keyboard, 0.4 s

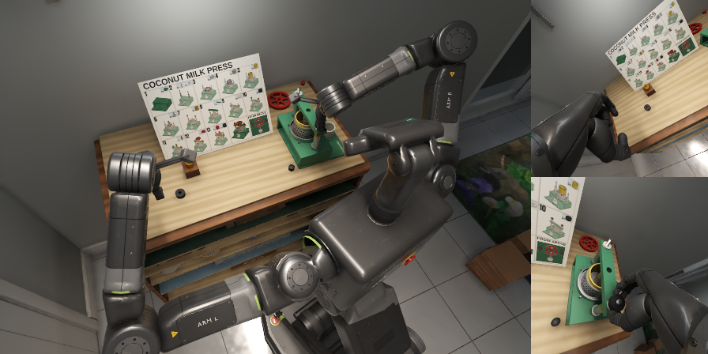R 186 765 720, 1 100 0, 19 0 98, 30, tips 16 24 124, 24 69 126, 6 69 126, -10 42 56, -22 42 51. L -253 658 416, 0 100 0, 41 -1 -91, 21, tips 17 -22 107, 17 -72 108, 6 -43 74, -10 -40 66, -22 -39 60. Base. Camera 977, 1 83 55, 100 -1 0

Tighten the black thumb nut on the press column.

R> d1 q42 z6 thumb 0 -2 0 index 0 3 0 middle 0 1 0 ring 1 -2 2 little -1 -1 2 L> d1
